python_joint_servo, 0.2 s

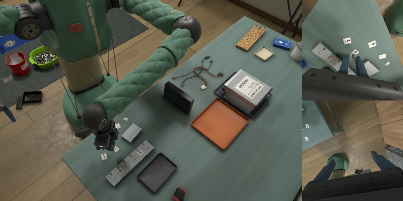R joints -6 118 16 115 118 -86 30, 593 -503 248, 0 0 -100, 0 -100 0, 110. L joints 100 7 -98 86 94 -89 -50, 764 -194 57, 8 11 -99, -77 63 1, 20. Torso joints 478. Camera 1177 -319 919, -47 35 -81, 57 82 3
right.servo_j([-0.105, 2.054, 0.276, 2.015, 2.063, -1.493, 0.519])
right.gripper.move(0.110)
left.servo_j([1.746, 0.115, -1.711, 1.509, 1.645, -1.549, -0.879])
left.gripper.move(0.020)
torso.move(0.478)

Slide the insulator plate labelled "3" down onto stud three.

left.servo_j([1.733, 0.152, -1.707, 1.488, 1.602, -1.515, -1.218])
left.gripper.move(0.019)
